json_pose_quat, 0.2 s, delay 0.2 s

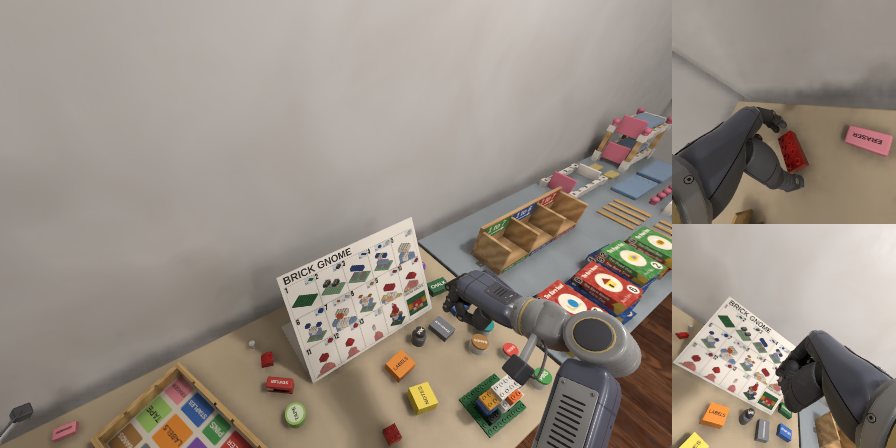R 443 -279 335, 39 19 -90, 81 39 43, 0, tips 22 44 80, 18 48 125, 6 44 74, -10 40 66, -22 39 60. L 382 633 31, 0 0 -100, -36 -93 0, 81, tips 15 1 124, 24 -95 125, 6 -95 125, -10 -40 66, -21 -39 60. Base. Camera 116 -12 852, 75 -12 -65, -15 -99 0
{"right": {"position": [0.443, -0.279, 0.335], "rotation": [0.120, 0.519, 0.825, 0.188], "gripper": 0.000, "thumb": [0.022, 0.044, 0.080], "index": [0.018, 0.048, 0.125], "middle": [0.006, 0.044, 0.074], "ring": [-0.010, 0.040, 0.066], "little": [-0.022, 0.039, 0.060]}, "left": {"position": [0.382, 0.633, 0.031], "rotation": [0.001, 0.983, -0.185, -0.002], "gripper": 0.081, "thumb": [0.015, 0.001, 0.124], "index": [0.024, -0.095, 0.125], "middle": [0.006, -0.095, 0.125], "ring": [-0.010, -0.040, 0.066], "little": [-0.021, -0.039, 0.060]}, "base": [0.000, 0.000, 0.000]}

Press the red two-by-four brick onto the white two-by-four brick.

{"right": {"index": [0.017, 0.047, 0.125], "middle": [0.006, 0.043, 0.074]}, "left": {"position": [0.382, 0.633, 0.021], "rotation": [0.001, 0.983, -0.185, -0.001], "ring": [-0.010, -0.041, 0.067], "little": [-0.022, -0.039, 0.060]}}
